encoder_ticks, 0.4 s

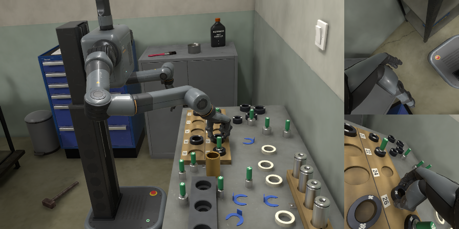R joints 8 73 -21 114 73 -49 -6, 537 -322 894, 0 0 -100, 81 59 0, 39, tips 17 19 123, 26 74 125, 6 74 124, -14 43 57. L joints -32 18 -8 132 8 -100 8, 239 316 776, -62 9 -78, -78 -5 62, 96, tips 17 13 122, 29 -106 123, 6 -107 125, -18 -107 121. Torso joints 674. Base. Camera 492 -1485 1543, -10 90 -42, 99 8 -8
2141,2877,1815,3340,2884,1491,1974,39,17,19,123,26,74,125,6,74,124,-14,43,57,1682,2255,1954,3551,2141,909,2139,96,17,13,122,29,-106,123,6,-107,125,-18,-107,121,674,0,0,2048

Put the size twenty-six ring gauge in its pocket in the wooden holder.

2139,2871,1808,3335,2877,1498,1971,24,19,37,120,25,64,123,6,64,122,-13,42,58,1681,2255,1954,3552,2141,910,2139,96,17,13,122,29,-106,123,6,-107,125,-18,-107,121,674,0,0,2048
